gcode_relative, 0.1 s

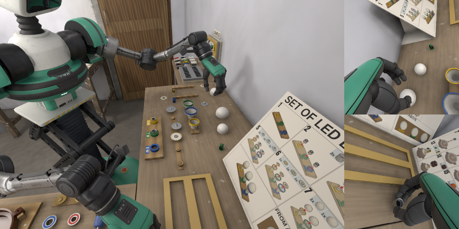R 636 -246 824, 0 1 -100, 100 4 0, 16, tips 15 32 124, 23 63 125, 6 63 125, -10 40 64, -21 39 58. L 637 291 951, -1 1 -100, -93 37 1, 31, tips 15 -24 124, 24 -70 125, 6 -70 125, -10 -40 66, -22 -40 59. Base. Camera 797 -351 1297, -40 71 -58, 89 46 -6

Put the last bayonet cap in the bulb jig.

T1 G91 G1 X0.0 Y0.0 Z5.0 A0.0 B0.0 C0.0 S0.0
T1 M100 (index) -0.5 -1.1 -0.6
T1 M100 (ring) 0.0 0.0 -1.8
T1 M100 (little) 0.5 0.6 -1.8
T2 G91 G1 X0.0 Y0.0 Z0.0 A0.0 B0.0 C0.0 S31.2
